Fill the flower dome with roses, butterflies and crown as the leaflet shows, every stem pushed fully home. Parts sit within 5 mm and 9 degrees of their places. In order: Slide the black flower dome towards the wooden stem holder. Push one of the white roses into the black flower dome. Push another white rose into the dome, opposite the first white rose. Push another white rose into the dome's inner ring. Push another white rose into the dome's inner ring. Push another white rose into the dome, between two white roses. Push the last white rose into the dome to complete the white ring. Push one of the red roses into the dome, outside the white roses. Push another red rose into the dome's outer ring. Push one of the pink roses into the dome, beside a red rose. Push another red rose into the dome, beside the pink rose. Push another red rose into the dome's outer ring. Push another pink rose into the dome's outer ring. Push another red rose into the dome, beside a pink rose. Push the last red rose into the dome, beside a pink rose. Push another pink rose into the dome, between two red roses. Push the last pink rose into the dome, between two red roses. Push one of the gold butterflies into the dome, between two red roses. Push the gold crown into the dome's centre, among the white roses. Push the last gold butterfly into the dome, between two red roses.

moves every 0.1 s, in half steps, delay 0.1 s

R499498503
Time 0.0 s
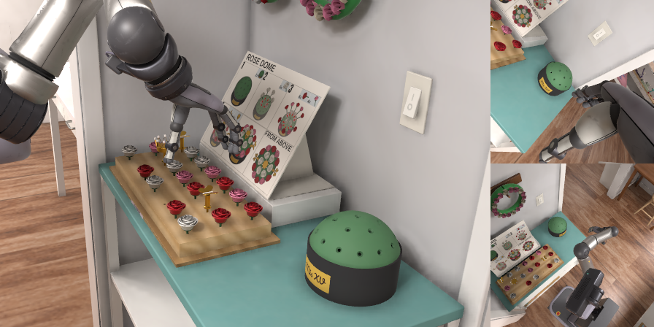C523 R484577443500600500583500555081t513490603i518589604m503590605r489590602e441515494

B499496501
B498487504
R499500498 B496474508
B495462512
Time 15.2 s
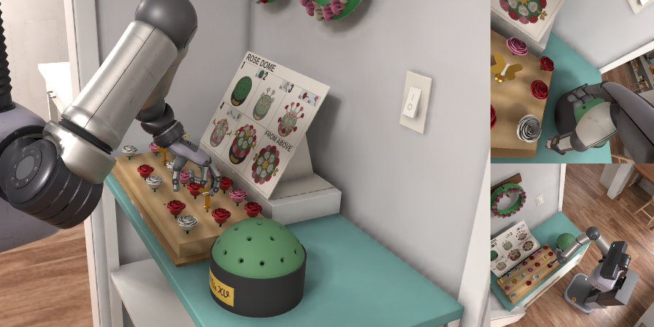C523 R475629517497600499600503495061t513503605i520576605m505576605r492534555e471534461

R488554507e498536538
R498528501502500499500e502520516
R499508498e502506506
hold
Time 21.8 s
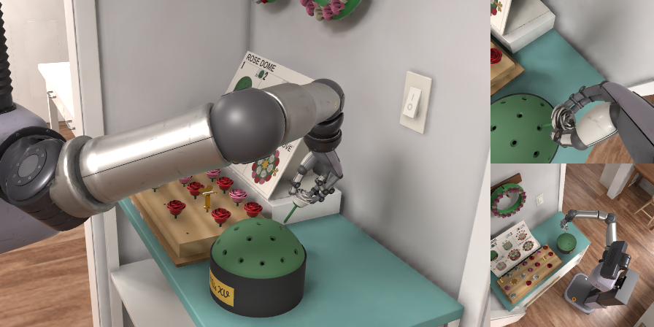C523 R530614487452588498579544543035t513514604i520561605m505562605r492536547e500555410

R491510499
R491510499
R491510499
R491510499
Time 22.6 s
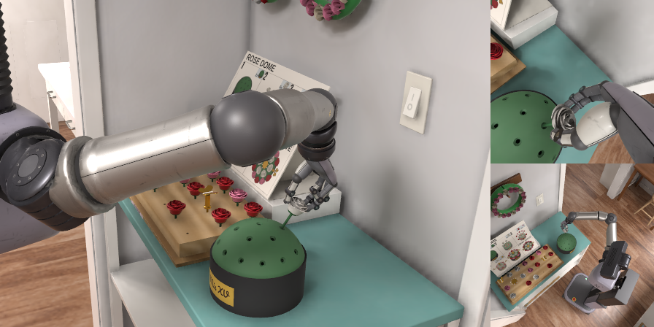C523 R528619486453588498579543543035t513514604i520561605m505562605r492536547e500556409

R491512499
R491510499
R491510499
R492510501
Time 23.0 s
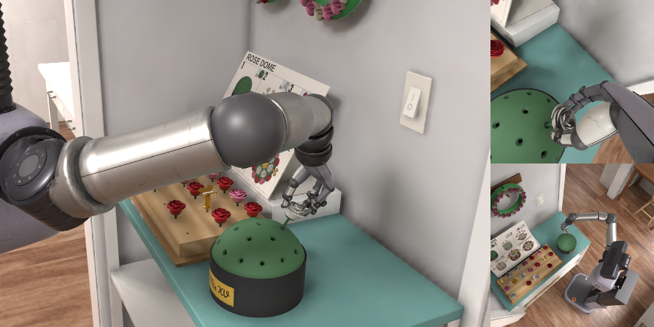C523 R526621486453588498579543543035t513514604i520561605m505562605r492536547e500556409

R492510501
R492510501
R491512499e504512494
R491512499e504512494
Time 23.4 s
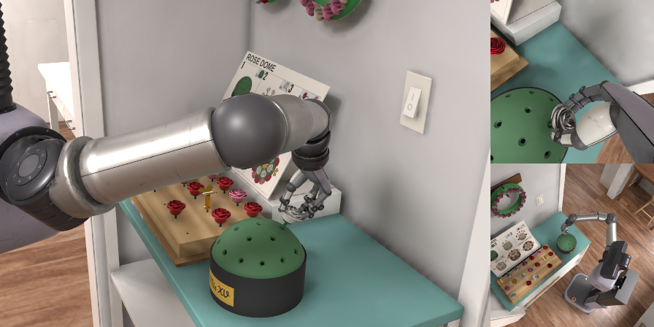C523 R525623486453588498579543543035t513514604i520561605m505562605r492536547e500556409

R491512499e502508495
R492510501
R492510501
R492510501
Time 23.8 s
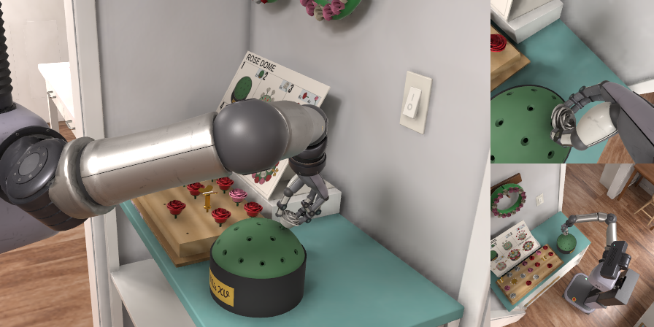C523 R524625486453588498579543543035t513514604i520561605m505562605r492536547e501558408

R491510499
R493510499
hold
Rt499509499i500497500m500495499
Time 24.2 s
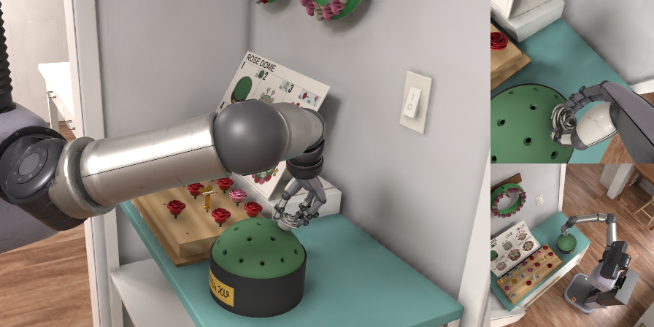C523 R523627486453588498579543543035t513514604i520561605m505562605r492536547e501558408

R496504500t499511499
R498498501500500500500t499512498i500496500
Rt500512498
Rm500494499
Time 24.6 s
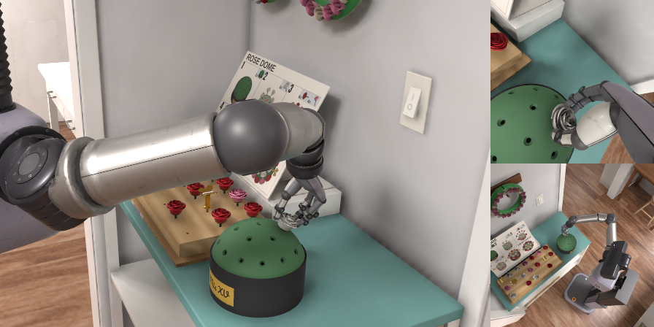C523 R523627486453588498579543543035t513514604i520561605m505562605r492536547e501558408

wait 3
R498502501t501509499m500494499
Rt500504500i500498500m500498500
R497504499t500499500i500501500m500501500
Rt500499500i500502500m500502500
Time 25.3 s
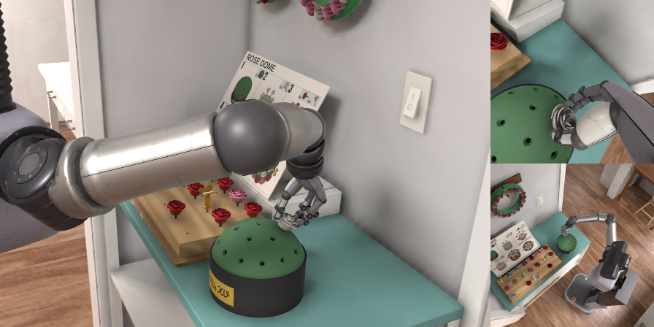C523 R523627486453588498579543543035t513514604i520561605m505563605r492536547e501558408

Rt500498500i500504500m500504500
R499496503t500497500i500505500m500504500
R510474503500498500500t500490500i500512500m500510500r500499503
R516448508501496497500t500489500i500512500m500510500r500498505
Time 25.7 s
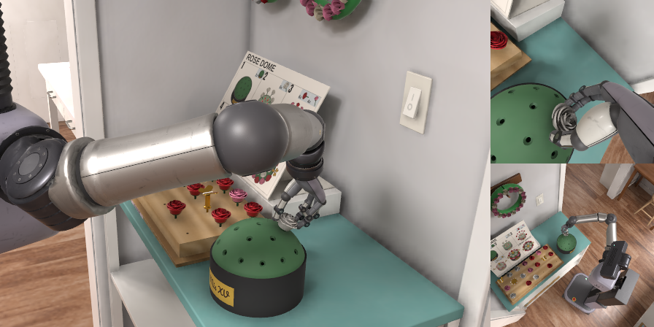C523 R523627486453588498579543543042t513511604i520565606m505566605r492536547e501558408

R501432534508484493500t500493500m500508500r500498506
R472430563516472485500t500498500r500499505
R437448590518464482500r500500504e497476536
R412472603516462481500e497476551
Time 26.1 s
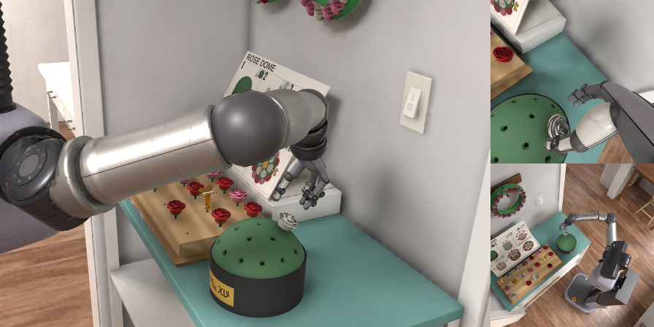C523 R524617491457590498577538552062t513502605i520576606m506576605r492534553e500555410

R396492607515464483500e497476566
R392502606513468484500e494476576
R392506606512470487500e490476586
R391508604512470487500e484480593
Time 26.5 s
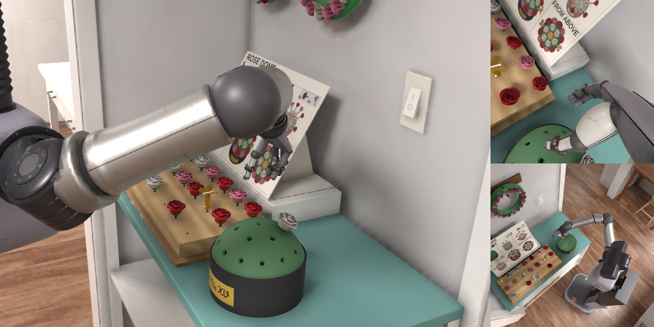C523 R508614510468595498566524571062t513502605i520576606m506577605r492534555e499550421

R389512603510470487500e476482600
R389512603509470485500e469488605
R389514603509470485500e464494607
R391516603507468486500
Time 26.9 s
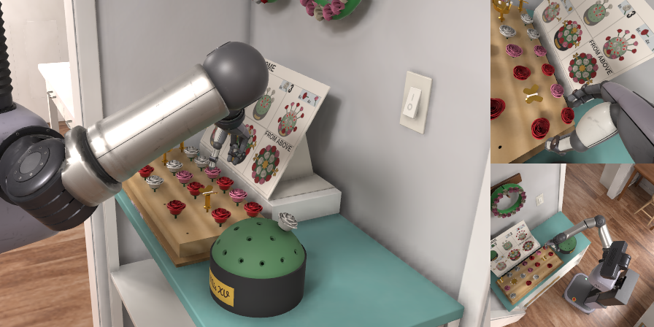C523 R489616529477597498553514583062t513502605i520576606m506577605r492534555e495547439

R391520603507468486500
R391524603507468486500
R390528601507468484500e441528604
R393532599507466484500
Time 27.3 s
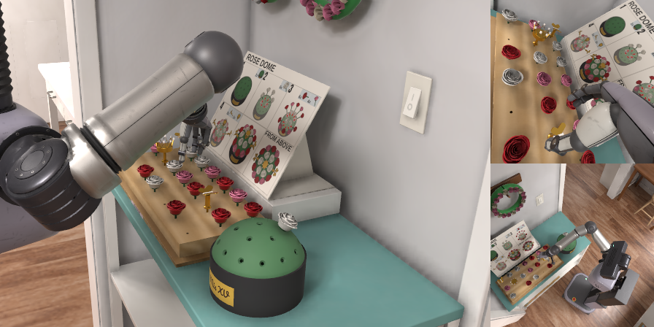C523 R470620548486599499537507593062t513502605i520576606m506577605r492534555e486548459

R401546592504464483500
R412560581504464483500
R439570557503472486500
R467568531503480490500e475552538
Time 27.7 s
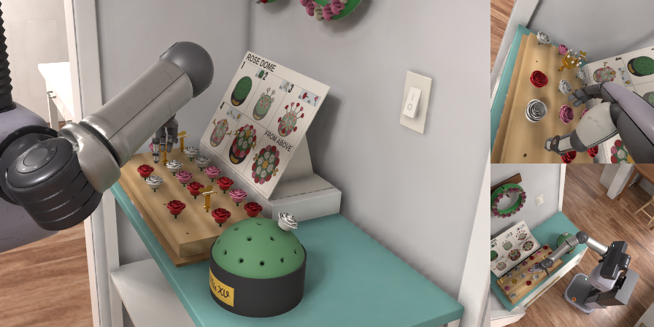C523 R452628565496600499516502599062t513502605i520576606m506577605r492534555e475556477

R489548511
hold
hold
R499500498502500499500
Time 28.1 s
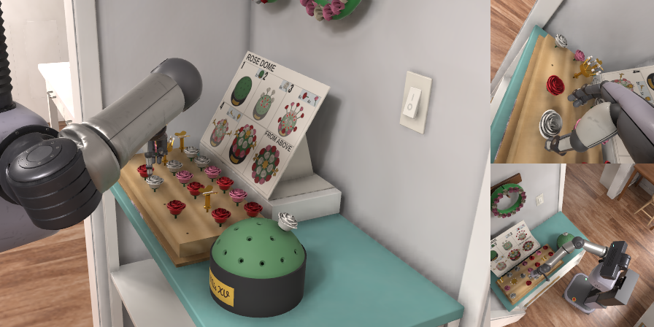C523 R448638569500600499507501600062t513502605i520576606m506577605r492534555e471563482

hold
hold
hold
hold
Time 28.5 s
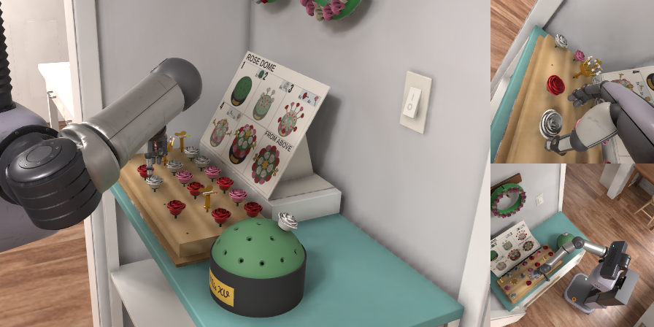C523 R448638569500600500507500600062t513502605i520576606m506577605r492534555e471563482

hold
R501498497
hold
R501500497
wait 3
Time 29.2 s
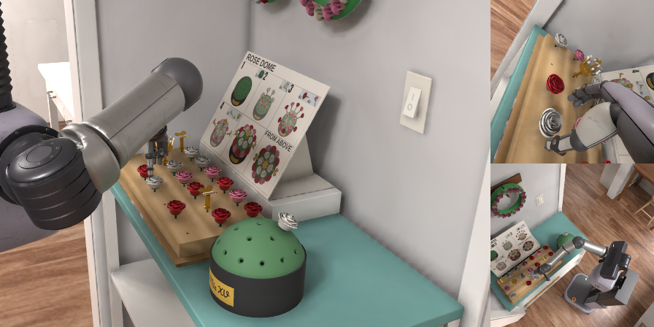C523 R448638569500600500507500600062t513502605i520576606m506577605r492534555e471563482

R498522501t500504500i499497500m500496500
R496542502t500505500i499496500m500495500
R496546502499500503500i500496500m500495500
R498532501t500504500i500496500m500495500
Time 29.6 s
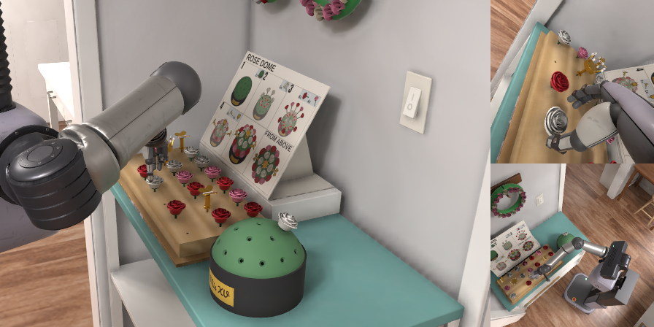C523 R448643569500600500507500600055t513506605i520573606m506573605r492534555e471565483

R499516498t500504500i500496500m500495500
R499506498t500504500i500496500m500495500
Rt500504500i500495500m500495500
Rt500504500i500495500m500495500
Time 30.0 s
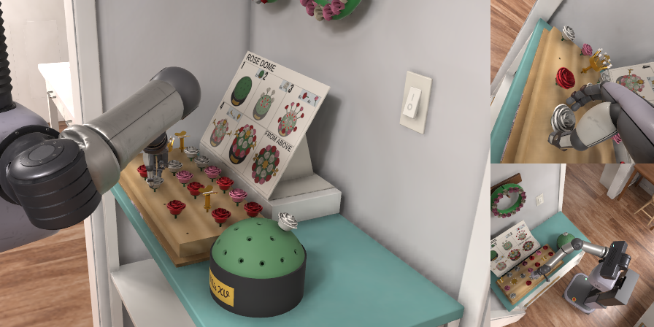C523 R448646569499600500507501600045t513510605i520569606m505567606r492534555e471567483

Rt500504500i500495500m500494500
Rt500504500i500495500m500495500
Rt500499500i500494500m500500499
R497496499i500494500
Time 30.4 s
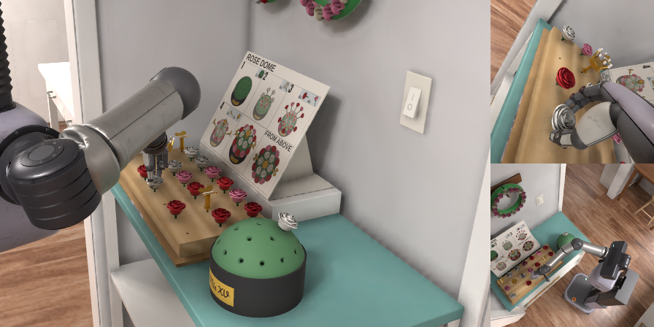C523 R448646569499600500507500600038t513512605i520562606m505562606r492534555e470567484

R497486499t500502500i500499500m500498500
R497472499t500509499i500498499m500495499r500500499
R500450500r500500497
R500432500t500507499m500497499e509472485
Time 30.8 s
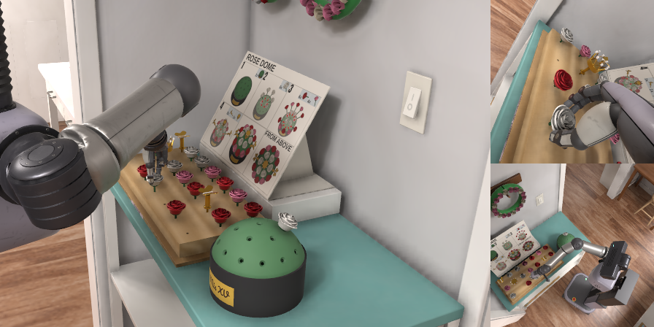C523 R448643569499600500507501600036t513512605i520561605m505562605r492534555e471566483

R499420498t501508499m500496499e510468483
R499422498t501509499i499496499r500500498e510468481
R499444498m500495499r500500498e504476488
Rr500500498e502490495
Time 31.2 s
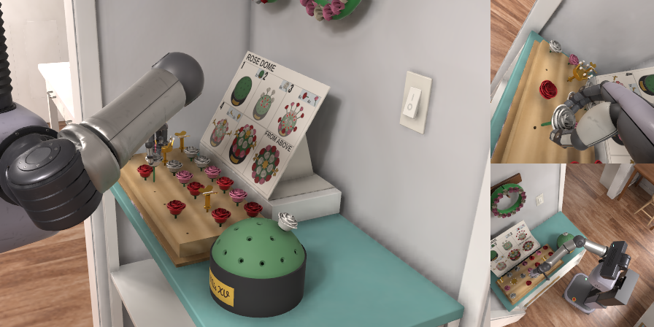C523 R448631569499600500507500600036t513513604i520561605m506562605r492534552e472560480

Rr500500498
Rr500500498
Rt501510499r500501498
R499494498
R500470494501496497500m499495499r500501499
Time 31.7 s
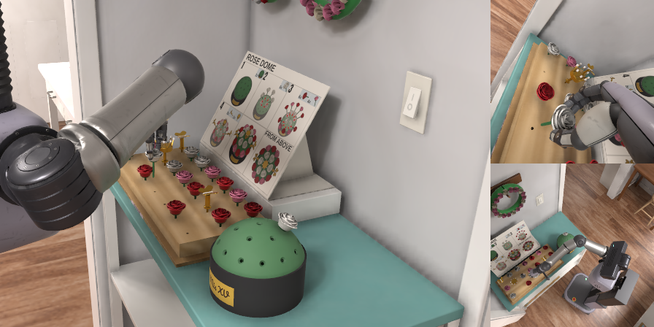C523 R448628569499600500507501600036t513513605i520561605m506562605r492534549e472559480

R504444483501490493500r500501499
R515426453499482487500t500511499m500494499
R530424419499474481500i500495499r500501499e550442426
R541434388498468479500t500511498m500494498
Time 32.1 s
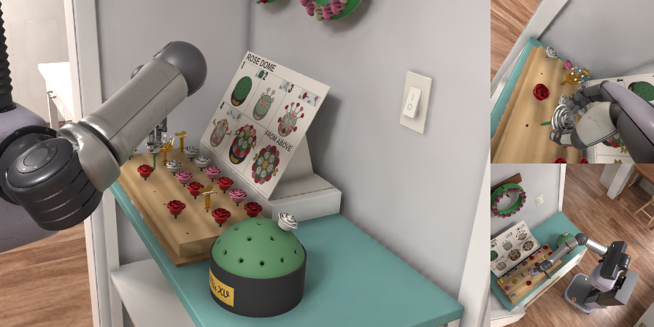C523 R449620566503600500501500600036t513513605i520561605m505562605r492536548e474554476

R550448372495466478500t500512498
R552460362494468479500
R551468361494468479500e559472373
R553474360492470481500e556488367
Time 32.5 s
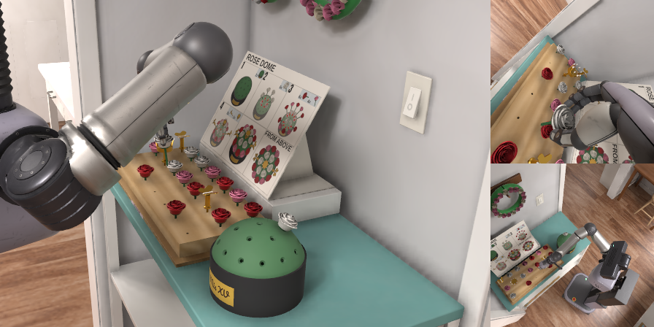C523 R458610545516599500482503598035t513513605i520561605m505561605r492536547e485543457

R555478359492470480500e548502364
R555482359490470480500e538512359
R555486359489470479500e530524356
R558490360487470479500e522538357
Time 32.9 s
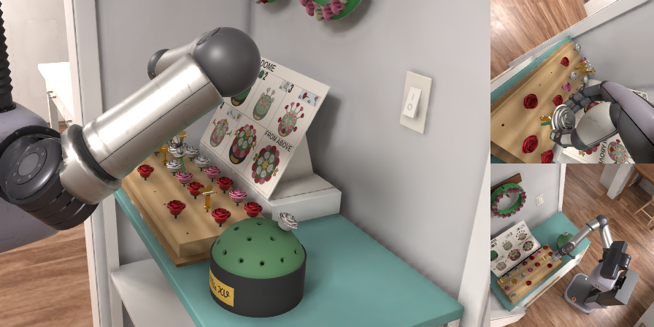C523 R468605519528596501465509593035t513513605i520561605m505561605r492536547e494542432

R561498363485470480500e514550358
R565514372485468478500e506562370
R565530388485470478500e501570390
R557548423486476482500
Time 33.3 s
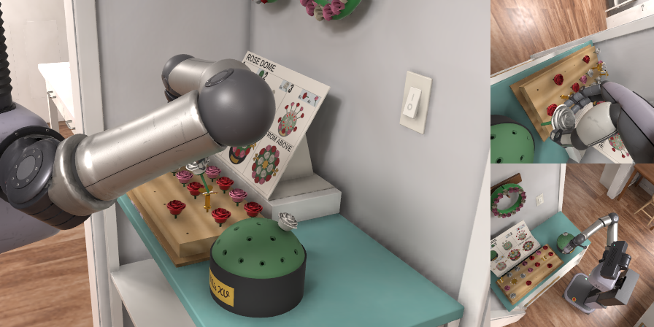C523 R480605495540591501450521584035t513513605i520561605m505561605r492536547e497551406

R544558460488484487500
R527544487
R513522499
hold
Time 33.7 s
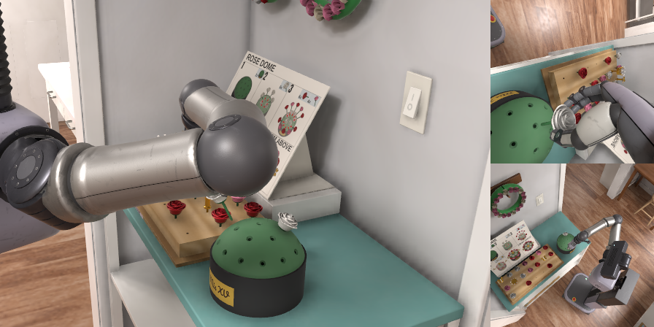C523 R489613484548588501442531576035t513513605i520561605m505561605r492536547e497560396

hold
hold
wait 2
R497500503
hold
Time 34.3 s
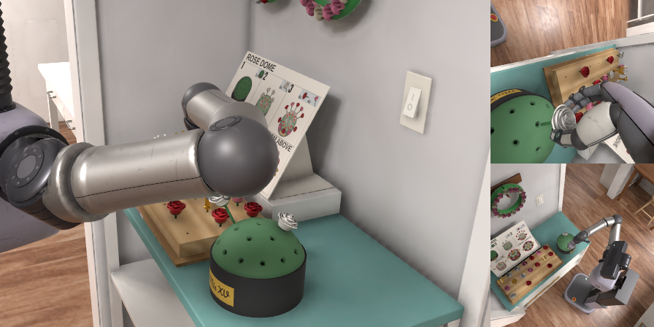C523 R489614484548588500443532575035t513513605i520561605m505561605r492536547e497560396

hold
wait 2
R500502500
R500508500
R502512499
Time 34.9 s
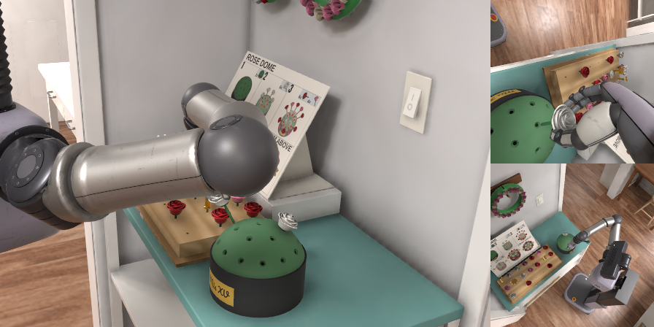C523 R489614485548588500443532575035t513513605i520561605m505561605r492536547e497560397

R503512501499500498500
R504512500
R505510502
R505510502
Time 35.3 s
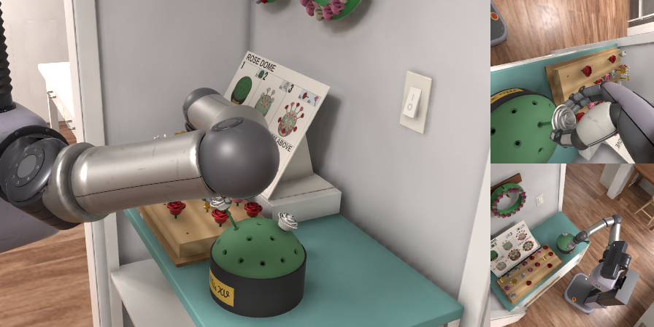C523 R490617484549587500443532575035t513513605i520561605m505561605r492536547e498560397

R505510502
R504512500
R504512500
R503512501
